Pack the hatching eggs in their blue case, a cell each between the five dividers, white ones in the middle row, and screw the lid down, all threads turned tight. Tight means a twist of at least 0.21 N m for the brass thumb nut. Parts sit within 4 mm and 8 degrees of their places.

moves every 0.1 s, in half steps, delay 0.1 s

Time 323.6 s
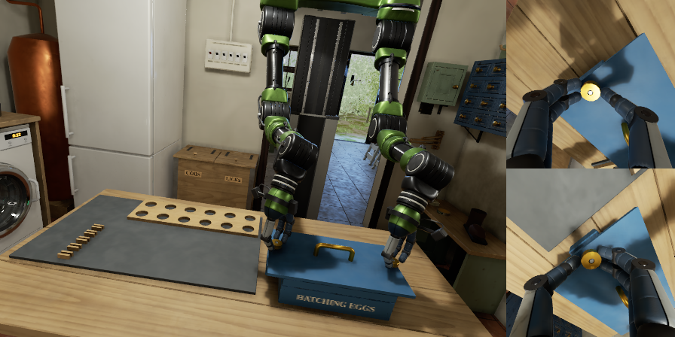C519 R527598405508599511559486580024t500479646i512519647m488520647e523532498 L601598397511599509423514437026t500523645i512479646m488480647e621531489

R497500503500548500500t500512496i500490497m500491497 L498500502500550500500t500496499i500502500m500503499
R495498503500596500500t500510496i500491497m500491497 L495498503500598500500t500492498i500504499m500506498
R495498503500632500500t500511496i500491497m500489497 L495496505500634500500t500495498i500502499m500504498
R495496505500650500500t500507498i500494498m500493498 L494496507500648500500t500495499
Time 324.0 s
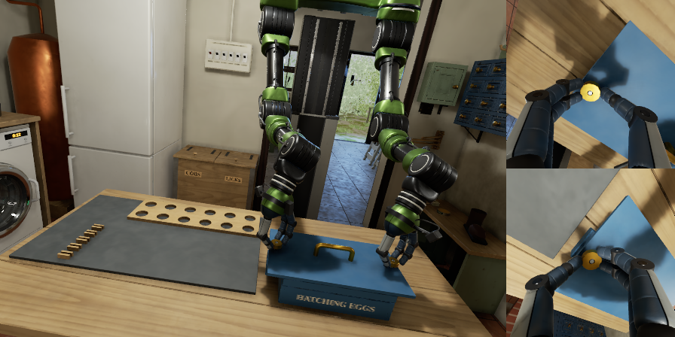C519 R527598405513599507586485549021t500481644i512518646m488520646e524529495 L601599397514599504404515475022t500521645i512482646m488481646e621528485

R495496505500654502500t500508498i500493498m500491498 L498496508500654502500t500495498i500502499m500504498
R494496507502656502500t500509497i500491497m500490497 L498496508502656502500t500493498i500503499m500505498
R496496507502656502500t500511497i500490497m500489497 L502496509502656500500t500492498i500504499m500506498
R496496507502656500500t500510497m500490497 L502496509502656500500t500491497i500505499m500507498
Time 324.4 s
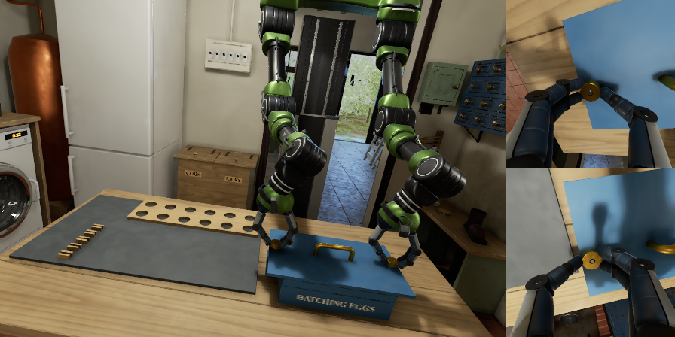C519 R527598405514599494592485464021t500481645i512519646m488520647e525523487 L601599398512599491420515558022t500521645i512482645m488482646e619521477

R498496508502656500500t500509497 L505496507502654500500t500489497m500508498
R501496506502656500500t500508497i500491497m500491497 L506496508502654498500
R501496506502656498500t500507497i500492497m500492497 L507496506502656498500t500488496i500506498m500508497
R501496504502656498500t500507498 L507496504500656498500
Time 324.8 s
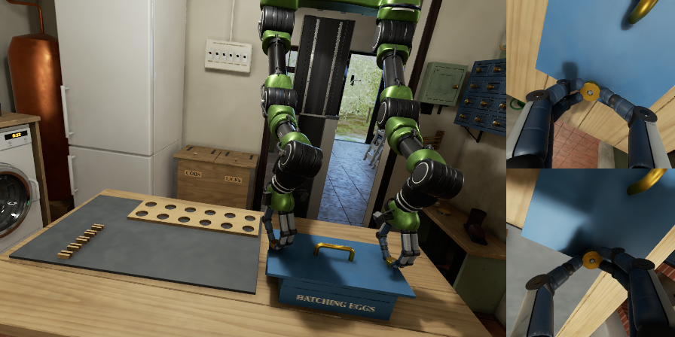C519 R527598406504599485531485406021t500481645i512519646m488519646e524518481 L601599398500599485494515599021t500520645i512482646m488482646e616514471

R501498504502656498500m500493498 L510496502500656498500i500507498m500509497
R501496504500656498500t500509497i500491497m500492497 L510496500498656498500
R502498502500658498500 L508494500499656496500
R502498502499658496500m500492498 L509496498499656496500
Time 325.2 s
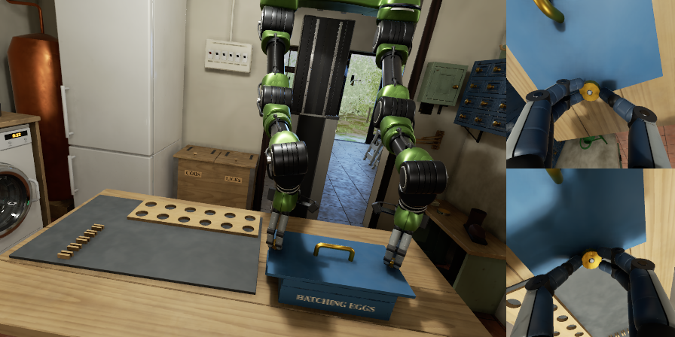C519 R528598405492599487456485411021t500480645i512518646m488518646e521518481 L602599398489599490565515574021t500520644i512482646m488482646e614515472

R502498500499658496500m500493498 L507496495497656497500
R502498500499658496500 L505496495497656497500
R502498498498658498500 L506496493497656497500
R500498498498656498500 L504496493497656497500
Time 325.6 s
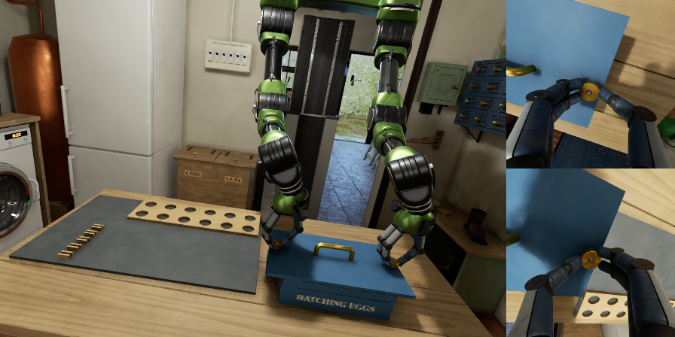C519 R528598405485599499402485490021t500480645i512517646m488518646e518526489 L602599398485599503598515485021t500519644i512481646m488481646e613524482

R501498496497656497500 L502496492496656499500
R499498496497656497500 L500496492496656501500t500491497i500509497
R496498499496656499500 L497496495496656501500
R493498503496648499500 L496496499494648501500
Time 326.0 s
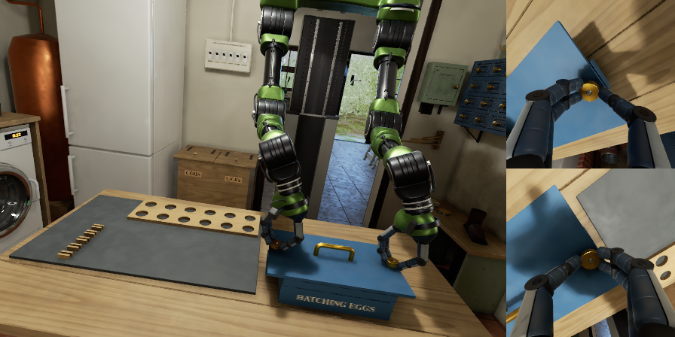C519 R528598405490599512430484570021t500479645i512517646m488518646e519531497 L602599397493599515550516415021t500519644i512481646m488481646e616529488

R495500503494606499500 L496496501494606501500
R498498502494560499500t500511496i500494498 L498496502494558501500
hold
R498498502
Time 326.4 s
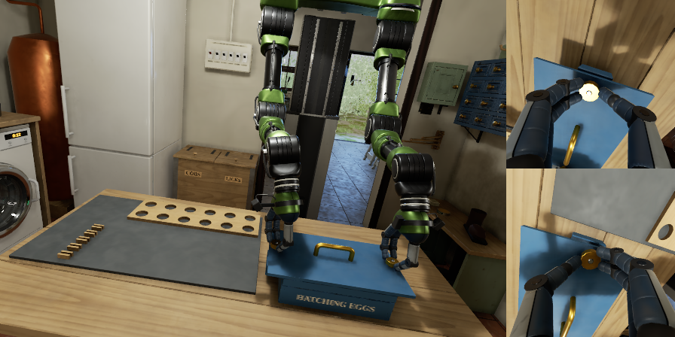C519 R527599405497599513469487594021t500479645i512517646m488518646e520533500 L602599397500599514507514401021t500519644i512482646m488481646e618532491

R498498502500500502500 Lt500492498i500506498m500509498
Rt500512496i500493498m500493498 L500496500500500502500t500494498i500505498m500507498
hold
Lt500493498i500506498m500508497
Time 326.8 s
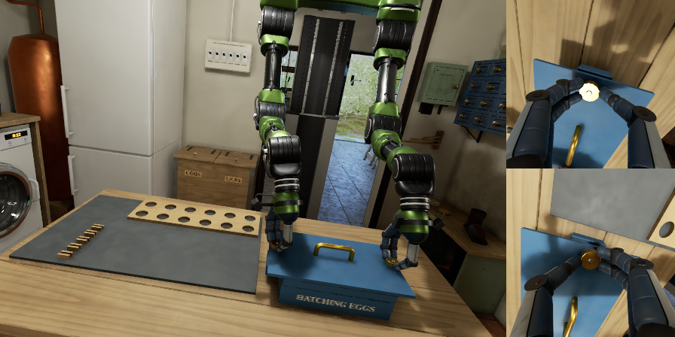C519 R527599405496599513470486594021t500480645i512517646m488518646e520533500 L602599397499599514506514401021t500520645i512482646m488481647e618532492

Lt500491497i500507498m500510497
Rt500506498i500496499m500496499 Lt500496499i500504499m500505499
R499496504t500499500i500499500m500499500 L500496502t500501500i500500501m500500501
R500496502500474500500t500498500i500502500m500501500 L502494500500476500500t500502500i500498500m500499500
R502494500500430502500t500498500i500503500m500503500 L502494498500430500500t500503500i500497500m500498500
R504494499500388500500t500497500i500504500m500505500 L504494499500388500500t500504500i500496499m500496499
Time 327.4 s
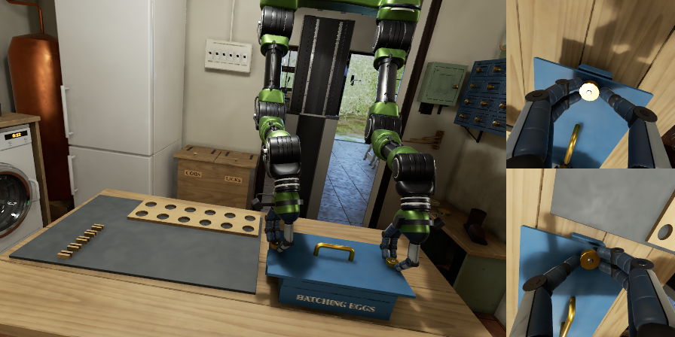C519 R527598405494599513457486589025t500476645i512519646m488519646e520533500 L602598397497599514519514403025t500522645i512480646m488479647e618531491

R506496501500360500500t500496500i500507500m500507500 L504496499500360500500t500504500m500496499
R505496503500350498500t500496500m500505500 L506496501500350500500t500502500
R505496505498346498500t500499500 L505496503500346498500t500502500i500498500m500497500
R505496507498344498500i500502500 L505496507500344498500
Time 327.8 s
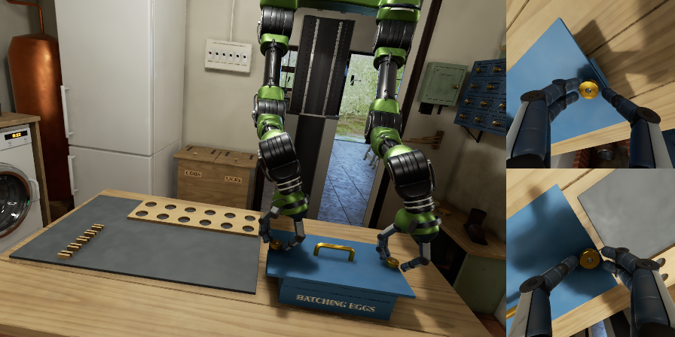C519 R528598405485599505406485530035t500473645i512525646m488525646e518529494 L602598397487599508584516447033t500525645i512476646m488475646e615527485

R502498509500344498500 L504496509501344496500i500498501m500499500
R500496508500344498500 L502496511501344496500t500501501
R500496508502344498500 L502496511500344498500
R498496508502346498500 L500498508502344498500
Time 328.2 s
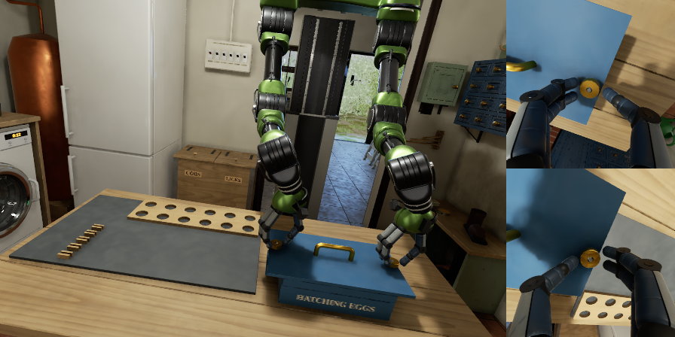C519 R528598405488599491418485445035t500473645i512526646m488526646e519523486 L602598398486599495593515532036t500527646i512474647m488474647e613521478

R498496508502346500500 L500498508502344500500
R496496507502346500500 L498496508504346501500
R494496507502344500500 L496496509502346500500
R495496505502344502500 L496496507502346500500
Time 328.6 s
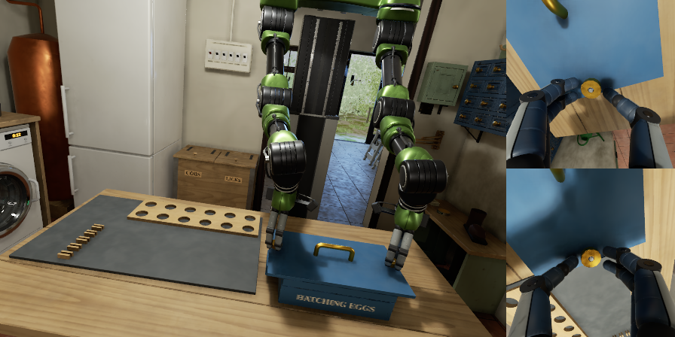C519 R527598405499599485490485402035t500473645i512526646m488526646e521518481 L602598398495599486534515593036t500527646i512474647m488474647e614514471

R495498505502344502500 L494496507502344500500
R493498503502344502500 L495496505502344502500
R494498501502344502500 L495496505502344502500
R496496499499344504500 L495498503502344502500
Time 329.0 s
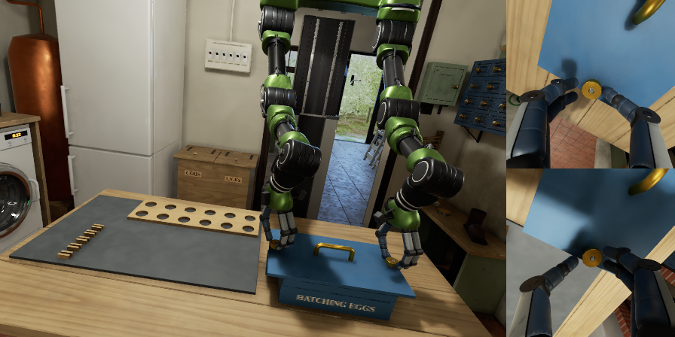C519 R526598405511599490570485430035t500473645i512526646m488526646e524520483 L601598398508599488449515585036t500527646i512474647m488474647e618517473

R496496499499344504500 L494496501500344502500
R497496497500344502500 L496496499500344502500
R498498498500344502500 L496498499500344502500
R500498498498344502500 L498498498498344502500
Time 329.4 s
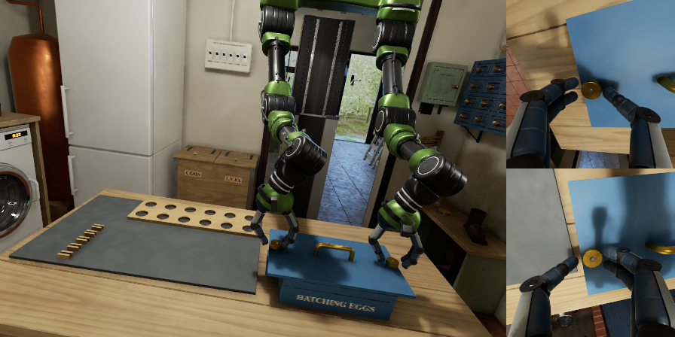C519 R526598405515599502598485511035t500473645i512526646m488526646e525526491 L601598397515599499402515514036t500527646i512474647m488474647e620525481

R504500501498344502500 L502500498498344502500
R504500501496368501500 L502500498498368502500
R502498500496414501500 L502500500497414503500
R500498500
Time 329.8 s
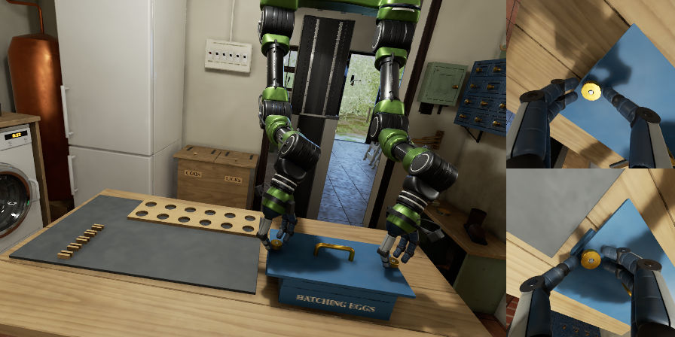C519 R527598405509599511563486576035t500473645i512526646m488526646e523531498 L601598397511599509420514442036t500527646i512474647m488474647e621530488

hold
L500498502
hold
Rt500503500i500497500m500497500 Lt500496500i500504500m500503500
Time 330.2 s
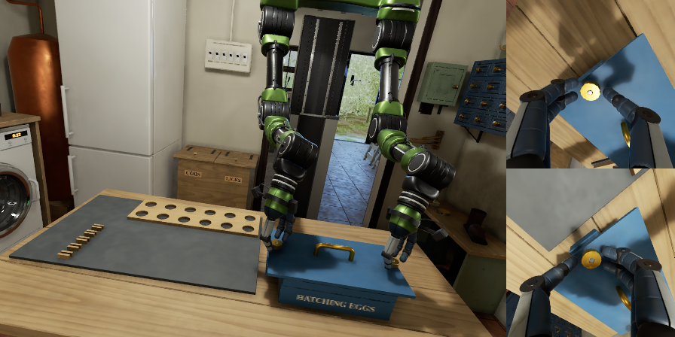C519 R527598405508599511558486580035t500473645i512526646m488526646e523532499 L601598397510599509423514437036t500527646i512474647m488474647e621530489

Rt500504500i500495500m500495500 Lt500494500i500505500m500505500
R500500502t500504500 L499500504498500498500t500494500i500505500
R500502502t500504500i500495500m500496500 Lt500495500i500505500m500505500
R500502502t500504500i500496500m500496500 L499502504t500498499i500501500m500501500
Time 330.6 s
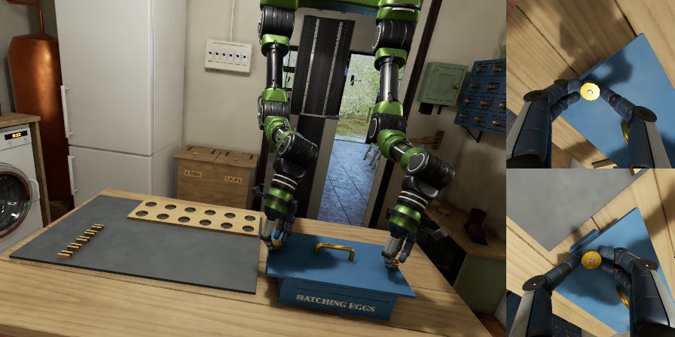C519 R527598405508599511559486580026t500478645i512521646m488521646e523532499 L601598397511599508423514437025t500521646i512480647m488479647e621531489

Rt500501500i500499500m500499500 Lt500495498i500503499m500503499
R500500502500506500500t500503499i500497499m500496499 L502502502500506500500t500491496i500505498m500505498
R497500503502546500500t500507497i500495498m500494498 L499500504500546498500t500488495i500507497m500507497
R495500503502594500500 L497498503500594498500t500488496i500507498m500507498
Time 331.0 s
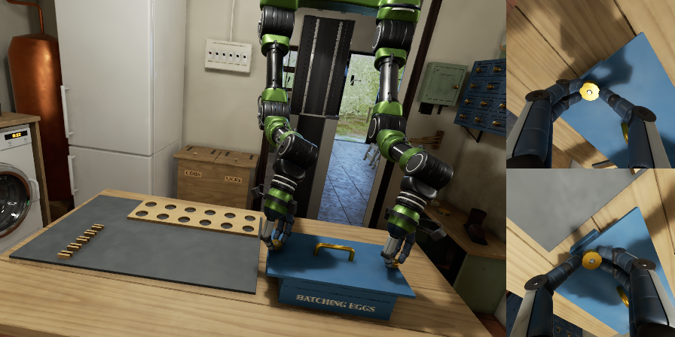C519 R527598405509599511564486576023t500480645i512519646m488521646e523531498 L601598397512599508420514442021t500519645i512482646m488481646e621530489

R495498503500630500500t500507498i500494499m500492498 L497498505502632498500i500507498
R495498505500648502500 L496498507502648500500
R495498505500654502500t500507498i500493498m500490497 L498496508502654502500
R496498507502656502500t500508497i500492497m500489497 L500496508502656502500m500507498
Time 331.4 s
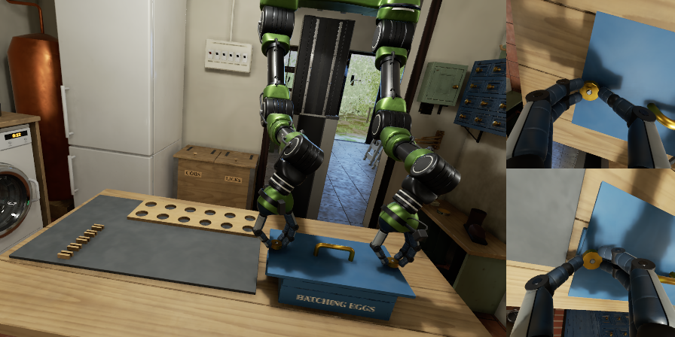C519 R527598405515599501598485509021t500481644i512519646m488520646e525527491 L601598398516599497402516515021t500519644i512482646m488481646e620525481

R496498507502656502500t500509497i500490497 L502498509503658503500
R498498508502656502500 L505498507504658501500
R499498506502656502500 L506498508504658499500
R499498506502656500500 L507498506502656498500
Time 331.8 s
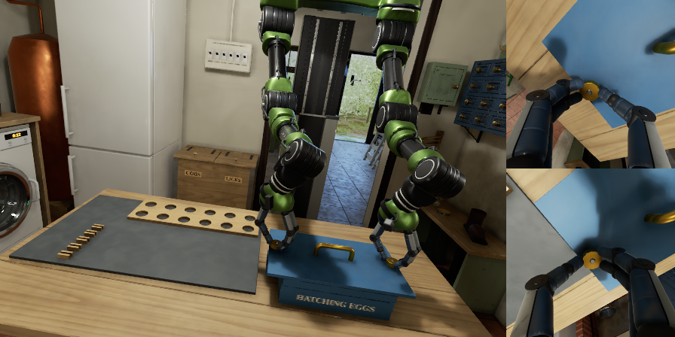C519 R527599406510599489569485430021t500481644i512519646m488520646e525520483 L601599398508599487451515586021t500519645i512482646m488481646e618517473

R501498504502656500500 L507498504502656498500
R501498504502656498500 L508498502502656498500
R501498504502656498500 L510496500502656498500
R502498502502658498500 L508496500503658497500
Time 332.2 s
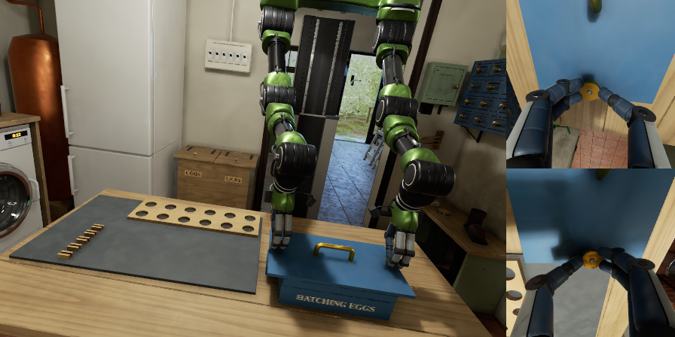C519 R528598406498599485490485402020t500481644i512518646m488519646e522517480 L601599398494599486535515593021t500519645i512482646m488481646e614514471

R502498502500658498500 L509496498501658496500
R502498502501658496500 L507496497501658496500
R502500502499658496500 L507496495499656496500
R500500500499658496500 L505496495498656498500
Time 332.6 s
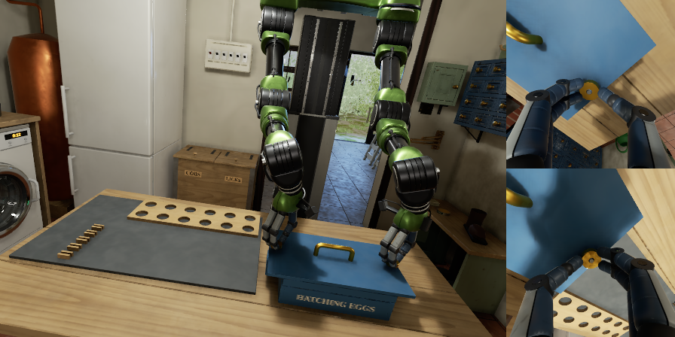C519 R528598405487599492417485447020t500480645i512517646m488518646e519522485 L602599398486599496594515531020t500519645i512481646m488481646e613520477

R500500498498656498500 L504498493498656498500
R500498498498656498500 L502498492498658498500
R500498498498656498500t500511496i500493497m500493497 L500498492497656497500
R499500496497658497500 L497498493496656499500
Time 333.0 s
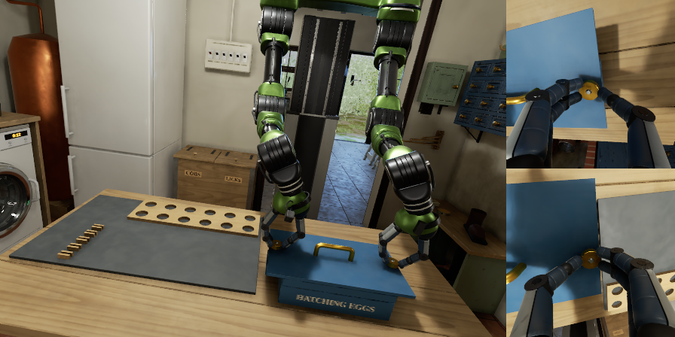C519 R528598405485599506406484531020t500480645i512517646m488518646e518528493 L602599397488599509583515446020t500518644i512481646m488480646e614527485

R496500499496656499500 L497498497496656499500
R493500503496650499500 L493498503496650499500
R495500503494612499500 L495498503496610499500
L497498503496562499500
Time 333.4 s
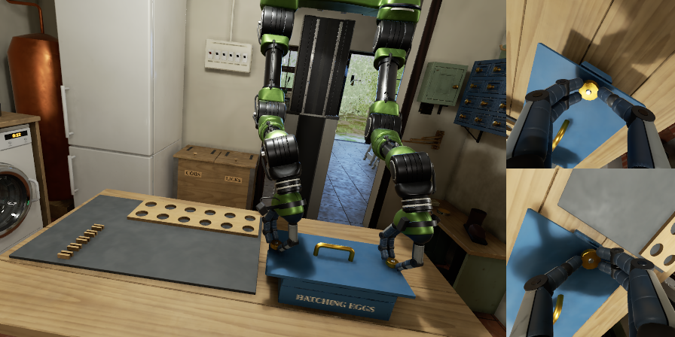C519 R527599404495599514460485590020t500480644i512517646m488518646e520532499 L602599397498599514516515402021t500518645i512481646m488480646e617531491

R497500503496526501500
hold
hold
hold
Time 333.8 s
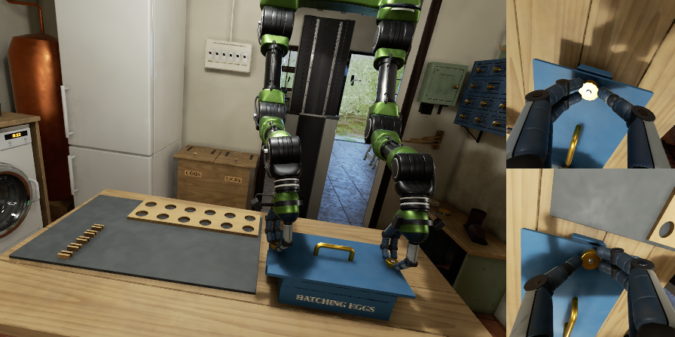C519 R527599405496599513471486595020t500480644i512517646m488518646e520533500 L602599397500599513505513401021t500518645i512481646m488480646e618532491

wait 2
R499498504t500509497i500495498m500494498 Lt500492497m500506498
R500496502500492500500t500504499i500498499m500498499 L499496504500492500500t500497499i500503499m500502499
R502496502500452500500t500499500i500501500m500501500 L502496502500454500500t500501500i500499500m500499500
R504494501502406500500t500498500i500502500m500502500 L504494501500408500500t500502500i500498500m500498500
R506494501500370500500t500497500i500503500m500503500 L504494501500372500500t500502500i500496500m500497500
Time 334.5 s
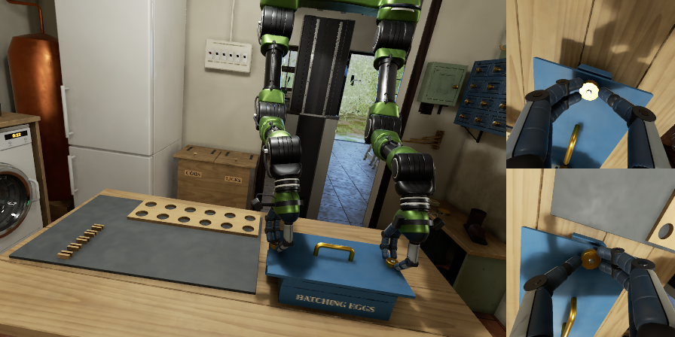C519 R527598405494599513458486590023t500478645i512518646m488519646e520532499 L602598397498599514519514403023t500520645i512481646m488479646e617531491

R506496501500354498500t500497500i500504500m500504500 L506494501498354500500t500503500i500495500m500496500
R505496503498348498500 L505496503498348500500t500505500i500495500
R503496505498344498500i500504500m500503500 L505496503498344498500
R503496507500344498500i500504500m500503500 L505498505500344498500m500498500
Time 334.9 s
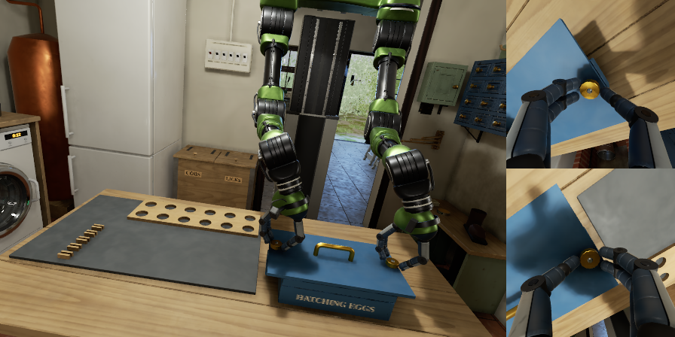C519 R528598405485599505406485531030t500475645i512522646m488523646e518528493 L602598397487599508583515447032t500525645i512476646m488476646e614527485

R502496509500344498500t500499501i500503501m500503501 L505496507500344498500
R500496508502344498500i500502501 L502496509500344498500t500501500
R498496508502344498500 L502496511500344498500
R498496508502344498500t500499500 L500496510500344500500
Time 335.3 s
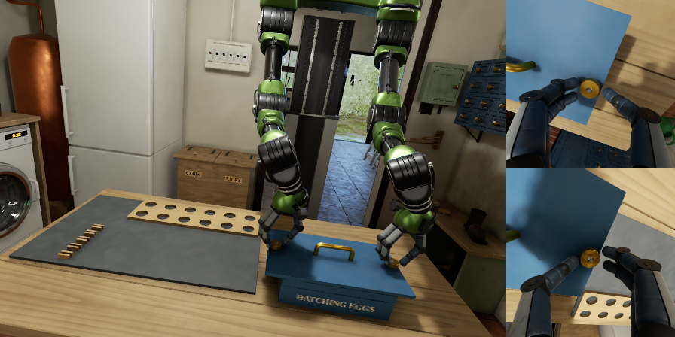C519 R528598405487599491417485446035t500474646i512525647m488526647e519522485 L602598397487599495594514532035t500527645i512474646m488474646e613520476

R496496507502346498500 L498496510502346500500
R496496507502346500500 L496496507502346500500
R495496505502346502500 L496496507502346500500
R495498505502344502500 L497496505502344502500
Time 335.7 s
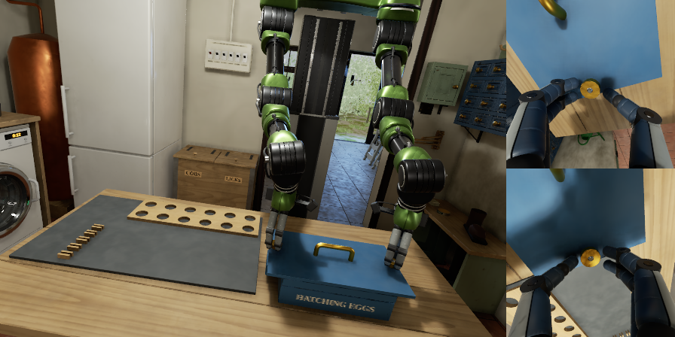C519 R527598405497599485479485403036t500473646i512526647m488526647e521518481 L602598398494599486545515588036t500527645i512474646m488474646e614515472

R495496503502344502500 L495496505500344502500
R493496503502344502500 L495496505500344502500
R496496501502344502500 L495496505500344502500
R494496499500344502500 L493496503499344504500
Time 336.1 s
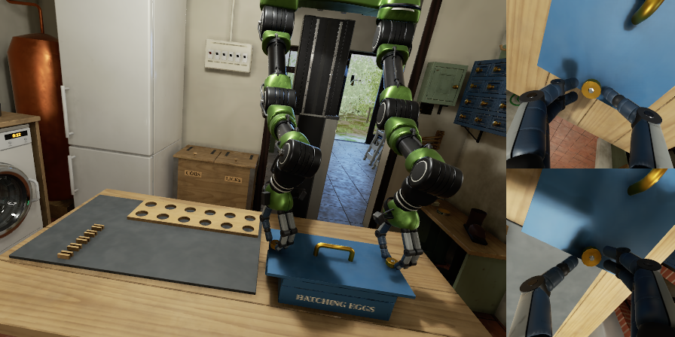C519 R526598405511599490570485430036t500473645i512526647m488526647e525520484 L601598398509599487450516585036t500527645i512474646m488474646e618518474

R496498499500344502500 L494496501499344504500
R497498497500344502500 L497498497499344504500
R499498496498344502500 L497498497499344504500
R502498498498344502500 L500498498498344502500
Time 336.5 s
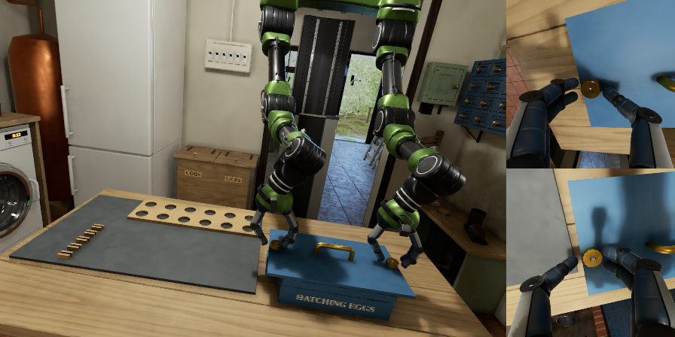C519 R526598405515599501599485499036t500473645i512526647m488526647e525525490 L601598398515599496404516525036t500527645i512474646m488474646e620524480

R504500501498350502500 L504498499498350502500
R504500501496390501500 L502498498496390501500
R502498500496438501500 L502498500496438501500
hold
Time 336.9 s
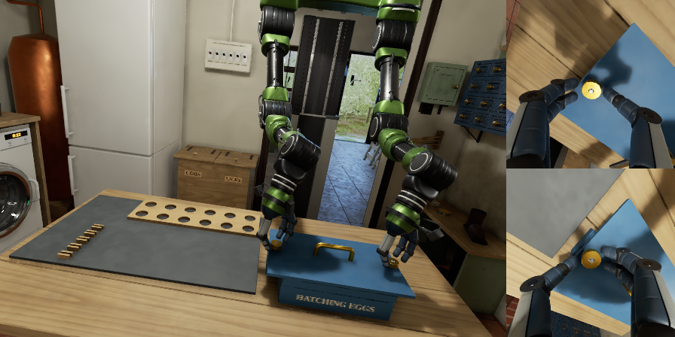C519 R527598405509599512563485576036t500473645i512526647m488526647e523531498 L601598397512599509420515442036t500527645i512474646m488474646e621530489

hold
hold
L500500502500500500500
hold
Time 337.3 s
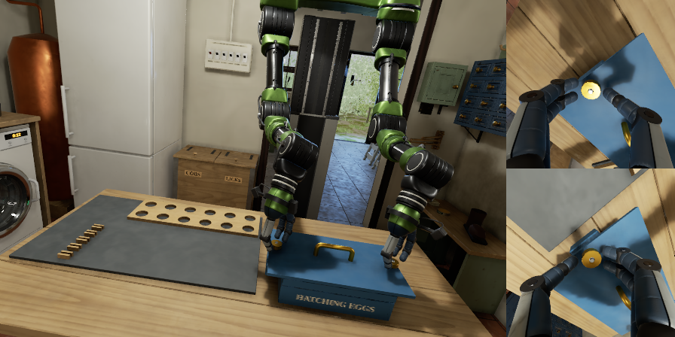C519 R527598405508599511559486580036t500473645i512526647m488526647e523532498 L601598397511599508423514437036t500527645i512474646m488474646e621531489

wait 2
R500500502t500505500i500495500m500495500 L502500502t500496500i500504500m500504500
R499502504
R499504504t500505500i500495500m500495500 L502502502t500496500
Rt500501500i500499500m500499500 Lt500496500i500504500m500504500
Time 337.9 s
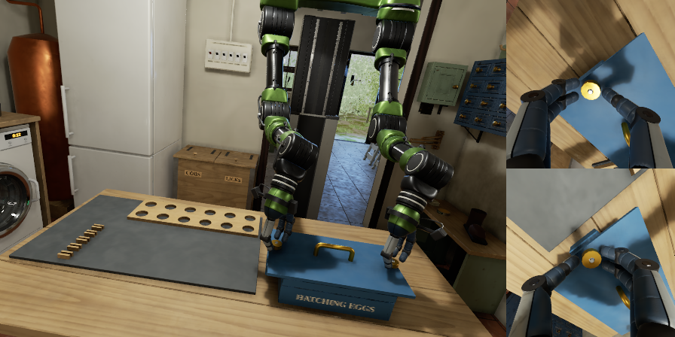C519 R527598405508599511559486580028t500477645i512522647m488522647e523532499 L601598397511599509423514438029t500524645i512477646m488477646e621531489

Rt500504499i500496499m500497499 L500502502t500496501i500504501m500504501
R500500502500508500500t500508497i500494498m500493498 L500500502500508500500t500501500
R498500502500548500500t500507498m500494499 L499500504502550500500t500499500i500500499m500499500
R496498501500596500500t500504499i500497499m500495499 L497498505502596500500t500494497i500502498m500502498
